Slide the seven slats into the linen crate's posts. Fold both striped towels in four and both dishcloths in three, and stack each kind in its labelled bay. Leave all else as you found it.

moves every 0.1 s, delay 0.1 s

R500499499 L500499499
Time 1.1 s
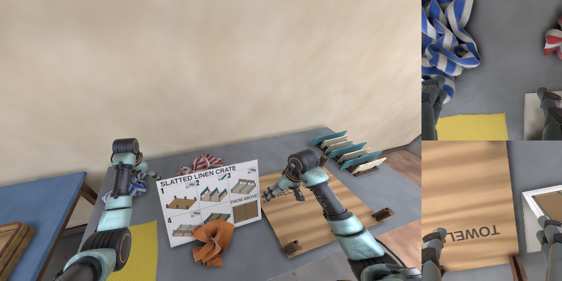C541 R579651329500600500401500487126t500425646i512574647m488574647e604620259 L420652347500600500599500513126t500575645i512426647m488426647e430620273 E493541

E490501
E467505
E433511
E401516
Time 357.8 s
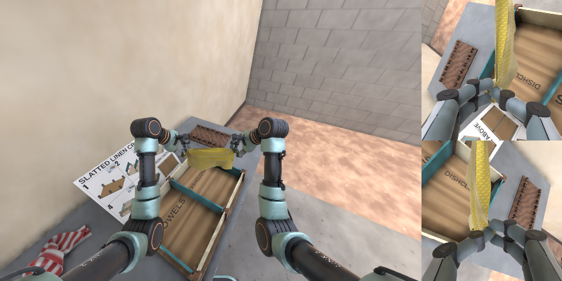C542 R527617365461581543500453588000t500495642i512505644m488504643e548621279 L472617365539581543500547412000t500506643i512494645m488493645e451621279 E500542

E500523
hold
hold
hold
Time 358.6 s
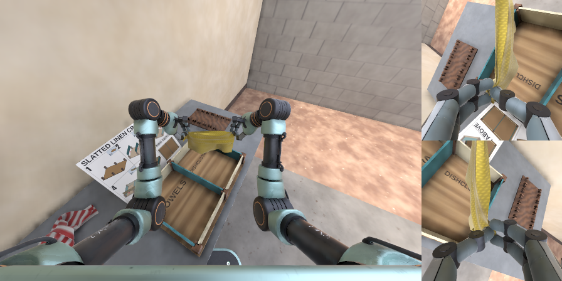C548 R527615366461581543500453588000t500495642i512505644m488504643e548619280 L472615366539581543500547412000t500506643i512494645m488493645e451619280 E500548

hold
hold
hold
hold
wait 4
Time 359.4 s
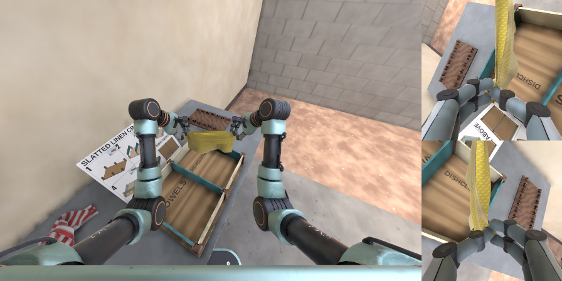C548 R527615366461581543500453588000t500495642i512505644m488504643e548619280 L472615366539581543500547412000t500506643i512494645m488493645e451619280 E500548

hold
hold
hold
hold
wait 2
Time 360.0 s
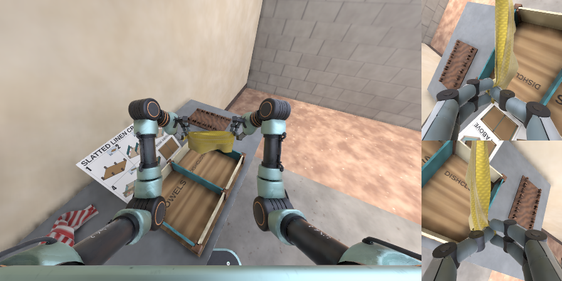C548 R527615366461581543500453588000t500495642i512505644m488504643e548619280 L472615366539581543500547412000t500506643i512494645m488493645e451619280 E500548

hold
hold
hold
hold
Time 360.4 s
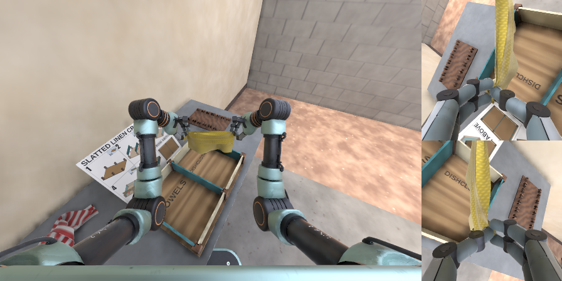C548 R527615366461581543500453588000t500495642i512505644m488504643e548619280 L472615366539581543500547412000t500506643i512494645m488493645e451619280 E500548

hold
hold
hold
hold
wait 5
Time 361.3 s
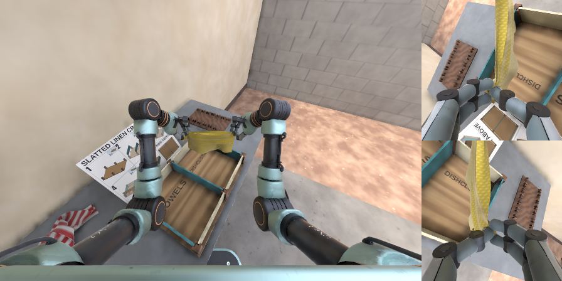C548 R527615366461581543500453588000t500495642i512505644m488504643e548619280 L472615366539581543500547412000t500506643i512494645m488493645e451619280 E500548

hold
hold
hold
hold
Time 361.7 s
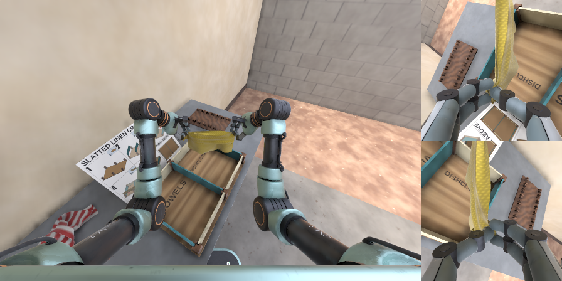C548 R527615366461581543500453588000t500495642i512505644m488504643e548619280 L472615366539581543500547412000t500506643i512494645m488493645e451619280 E500548

hold
R500499499500501500500 L502499503500501501500
R501499498499502501500 L503499508499502502500
R501500498499502502500 L505499514498503503500
R502500498499503502500 L507500518497503505500
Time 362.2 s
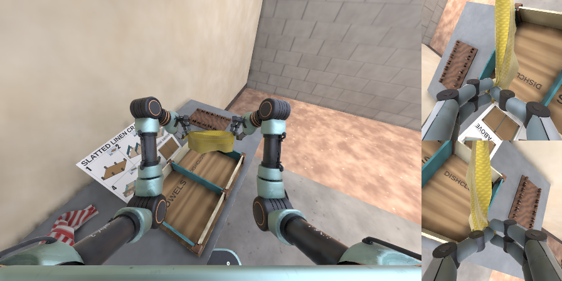C548 R527615366461581543501454589000t500495642i512505644m488504643e548619280 L472615368539582542498547412000t500506643i512494645m488493645e452617282 E500548

R502500497498505502500 L509500523497504506500
R502500496498506502500 L509499525497506506500
R501501497498506503500 L509499525496506507500
R501501498498505503500 L508500524496506507500
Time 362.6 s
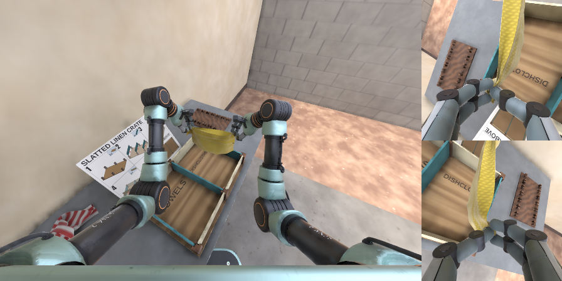C548 R528615365461581544508456589000t500495642i512505644m488504643e548619279 L476615377535587536489542410000t500506643i512494645m488493645e454609291 E500548

R502501498498505503500 L509501521496506507500
R502501497498506503500 L508501518497505507500
R501502497498506503500 L506500515497505507500
R501502498498506503500 L505501513496506507500
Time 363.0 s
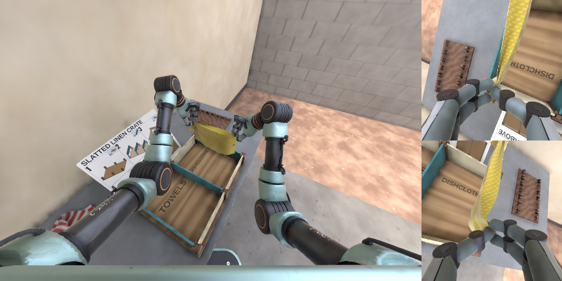C548 R529616364462581544518459590000t500495642i512505644m488504643e549620278 L479616387528592527477534409000t500506643i512494645m488493645e456597300 E500548

R500502499498506503500 L504502510496506507500
R500503499497505503500 L503502507497506507500
R500505499495505502500 L502504504498505506500
R501508499493506501500 L502508502499504504500
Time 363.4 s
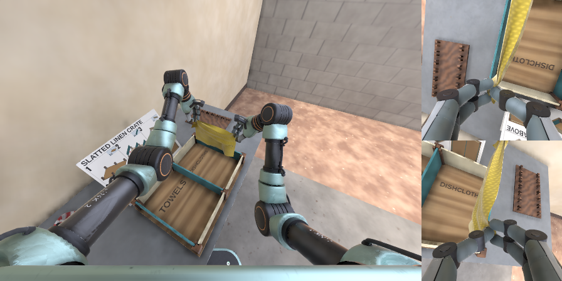C548 R529617364462581545527464589000t500495642i512505644m488504643e549621277 L481617391520596519466525410000t500506643i512494645m488493645e458587305 E500548

R501513500492506501500 L501513501500502503500
R500517501492505500500 L501517500501502503500
R501520501492505500500 L501521500501503503500
R501521501492506501500 L500522500500503503500
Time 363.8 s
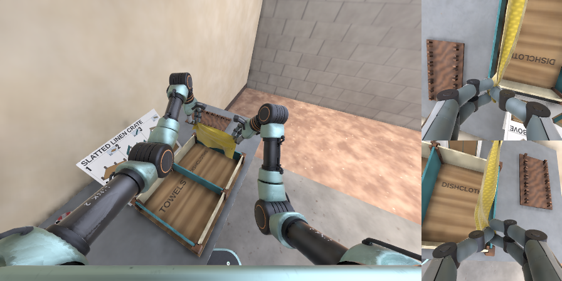C548 R529623365464585538535474590000t500495642i512505644m488504643e549620278 L481623392516597518461523411000t500506643i512494645m488493645e459585306 E500548

R501520500492506501500 L500520499499503503500
R500519499492506501500 L499519498499503503500
R498516497492505501500 L498517496499503502500
R496516494492505501500 L496517493498503502500
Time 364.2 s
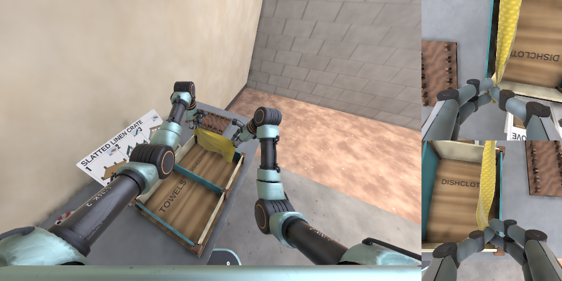C548 R530632365466589531542485589000t500495642i512505644m488504643e549620278 L481632392512598516455520413000t500506643i512494645m488493645e460586305 E500548

R495515491492505502500t500521488 L495515491497503502500
R494516489492505503500 L494515490496502502500
R494515488492503504500i500483491m500484492 L493515488496501502500
R493516486491501505500t500521487 L492516485497501502500
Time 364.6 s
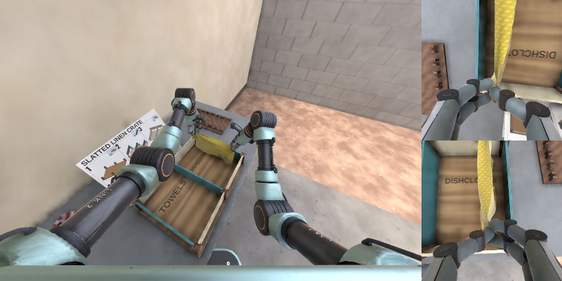C548 R528639362465591522549497587000t500495642i512506644m488504644e549621277 L480639389510599512452515414000t500506643i512494645m488493645e459588305 E500548

R492516484492500505500i500482491m500483491 L491515483497500502500
R491515483492500506500 L491514482496500502500
R490515482492500506500 L490515482496500502500
R490516482491500506500 L490516481496500502500
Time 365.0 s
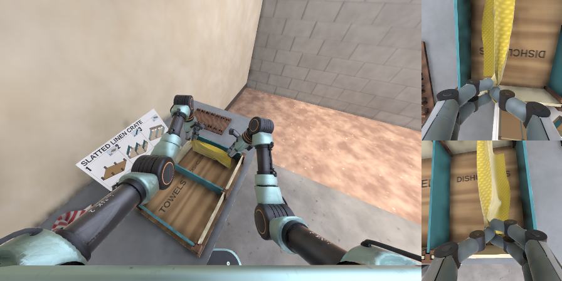C548 R524646356458590512550512586000t500496642i512506645m488504644e549622275 L476645383507600506451509413000t500506643i512494645m488493645e459595301 E500548

R490516482491500506500 L490516482497500502500
R491516483491500505500 L490516482497500502500
R491516483492500505500 L491516483
R491515483492500505500 L491516483498500501500
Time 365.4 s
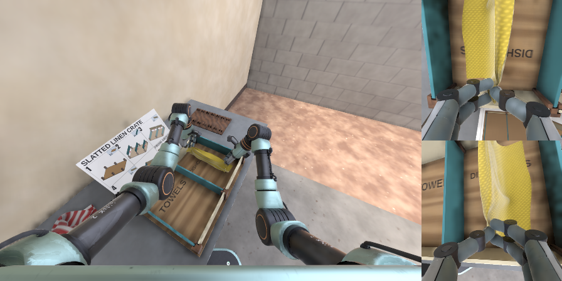C548 R520653348451587500548527583000t500496642i512506645m488504644e550624272 L472653375505600502451504413000t500506643i512494645m488493645e458602296 E500548

R493514485492500504500 L492514484498500501500
R494512488493500504500 L493511487498500501500
R495509491495500503500 L494508490
R497505493497500502500 L496505493
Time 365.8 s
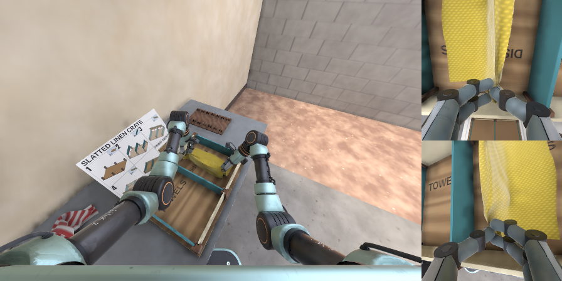C548 R516659342446583490546539580000t500496642i512506645m488504644e550625270 L468659369503600499451501413000t500506643i512494645m488493645e457608291 E500548

R498502496 L498503495
hold
hold
R500499499
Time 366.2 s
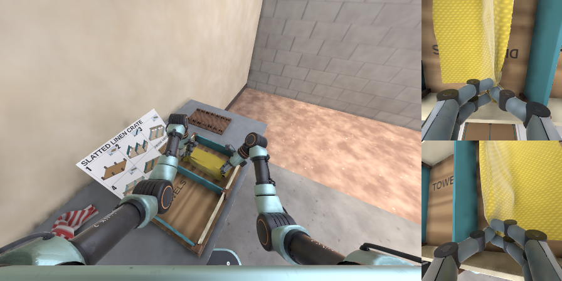C548 R515661340444582488545542579000t500496642i512506645m488504644e550625269 L467661367503600499451500413000t500506643i512494645m488493645e457610290 E500548

hold
hold
hold
hold
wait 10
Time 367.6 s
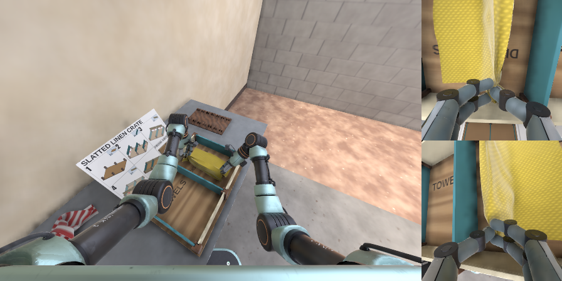C548 R515660340444582488545542579000t500496642i512506645m488504644e550626269 L467661367503600499451500413000t500506643i512494645m488493645e457610290 E500548

hold
hold
hold
hold
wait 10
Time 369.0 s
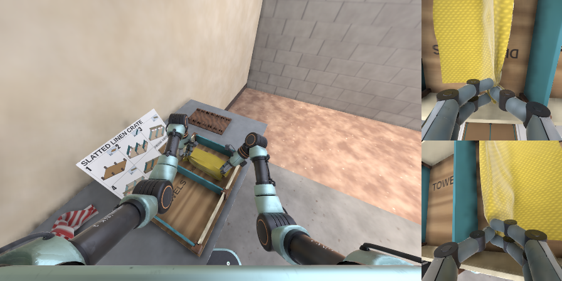C548 R515660340444582488545542579000t500496642i512506645m488504644e550626269 L467661367503600499451500413000t500506643i512494645m488493645e457610290 E500548

hold
hold
hold
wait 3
R499497498 L499495498
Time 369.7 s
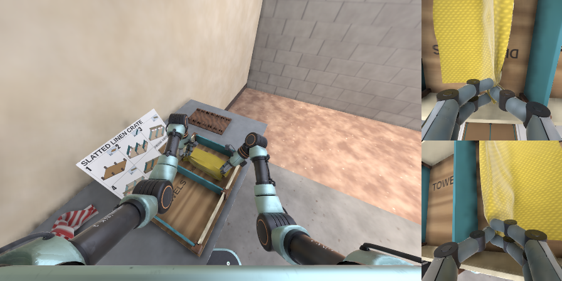C548 R515660340444582488545542579000t500496642i512506645m488504644e550626269 L467661367503600499451500413000t500506643i512494645m488493645e457610290 E500548

R499495497501500501500 L498491497499500499500
R499494497502500501500 L498489496
R499494496502501501500 L498489496499500499500
R499493496 L498489496499501499500
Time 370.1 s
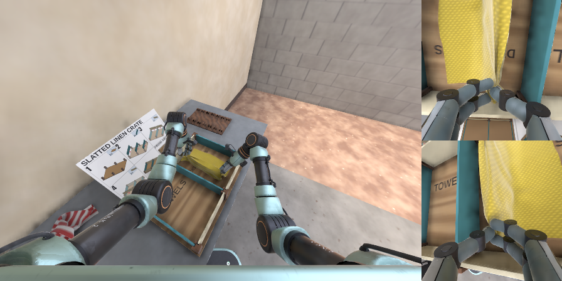C548 R515659340444582489545541579000t500496642i512506645m488504644e550626268 L466657366504600498451500413000t500506643i512494645m488493645e456610290 E500548

R499494497501500501500 L498490497499501499500
R499496499 L499493498499500499500
hold
R500499499
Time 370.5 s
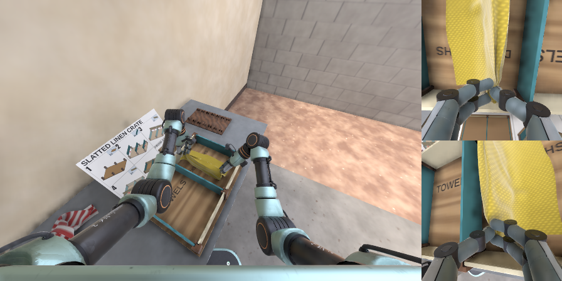C548 R515657339443581491545541580000t500496642i512506645m488504644e550626267 L466654366506600496450499413000t500506643i512494645m488493645e456610290 E500548

hold
hold
hold
hold
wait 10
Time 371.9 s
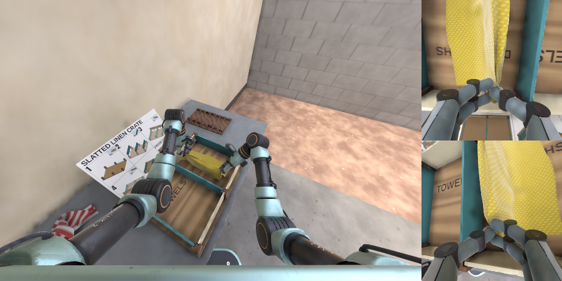C548 R515657339443581490545541580000t500496642i512506645m488504644e550626267 L466654366506600496450499413000t500506643i512494645m488493645e456610290 E500548

hold
hold
hold
hold
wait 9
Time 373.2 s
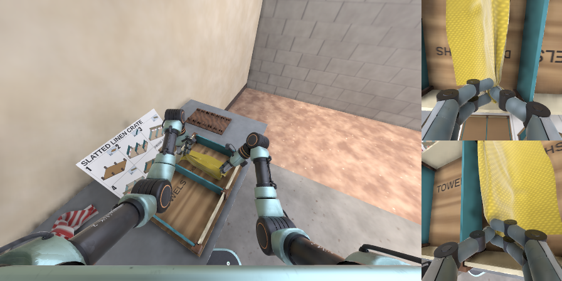C548 R515657339443581490545541580000t500496642i512506645m488504644e550626267 L466654366506600496450499413000t500506643i512494645m488493645e456610290 E500548

hold
hold
hold
hold
hold
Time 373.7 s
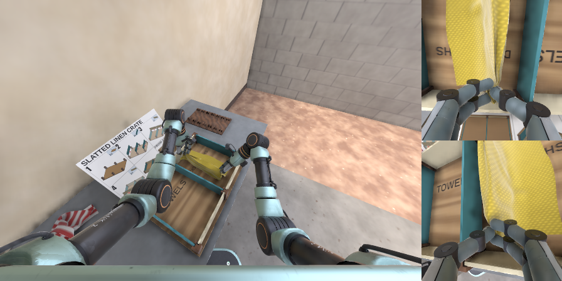C548 R515657339443581490545541580000t500496642i512506645m488504644e550626267 L466654366506600496450499413000t500506643i512494645m488493645e456610290 E500548

hold
hold
hold
R500501501501500499500 L500502500
R501504503 L500506501501500500500
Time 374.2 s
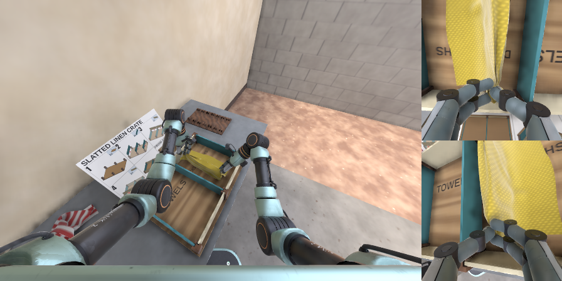C548 R515657339443581490545541580000t500496642i512506645m488504644e550626267 L466654366506600496450499413000t500506643i512494645m488493645e456610290 E500548

R502507505501500498500 L500510502
R504509507501500497500 L501514503501500501500
R504510510501499495500 L502514506502500501500
R505511512501499493500 L504514509503500501500
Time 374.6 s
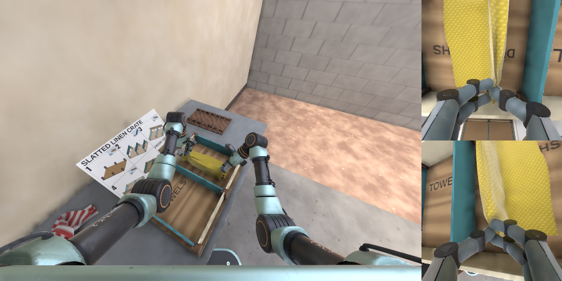C548 R516660342446584492546538580000t500496642i512506645m488504644e550626268 L466659367505600497450500413000t500506643i512494645m488493645e455610290 E500548

R505511513501498492500 L505513512503500500500
R505510513501498492500 L506511513504500500500
R505510512501498492500 L506510513504500500500
R505510511501498492500 L506510512504500500500
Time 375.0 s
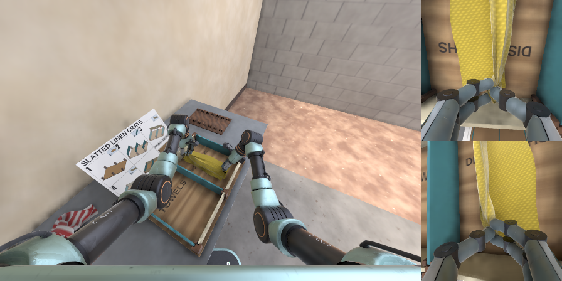C548 R518665348456589491547532582000t500496642i512506645m488504644e548623273 L468665373504600502450504413000t500506643i512494645m488493645e456607292 E500548

R505509511501498492500 L505510512504500499500
R504510511501498491500 L505511510505500499500
R504510510501498491500 L505511509506500498500
R504510509501499492500 L505511508506500498500
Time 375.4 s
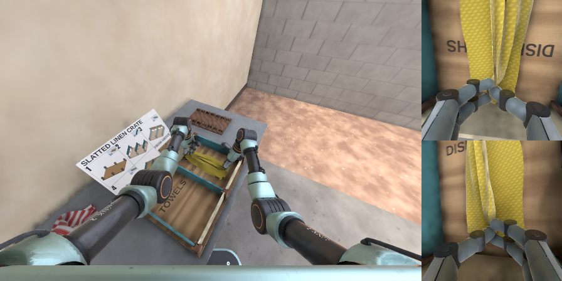C548 R520670353467594490548525584000t500496642i512506645m488504644e546619278 L471670378505600508450509414000t500506643i512494645m488493645e456604295 E500548

R504509507501499493500 L503510507505500498500
R503507507501499494500 L503508506504499498500
R502505504501499495500 L502506504503500499500
R502503503 L501504502502500499500
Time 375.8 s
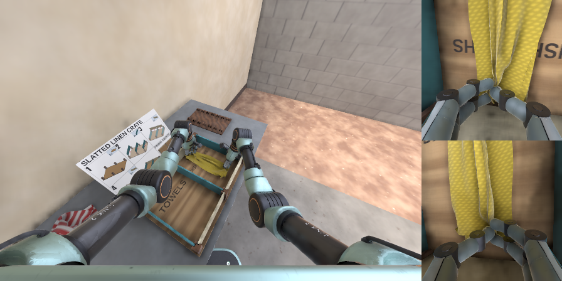C548 R522674356476597491549520585000t500496642i512506645m488504644e545616282 L473674381508599514451516414000t500506643i512494645m488493645e456604295 E500548

R501502500500500498500 L501502501
R501500500500500499500 L500500499501500500500
hold
hold
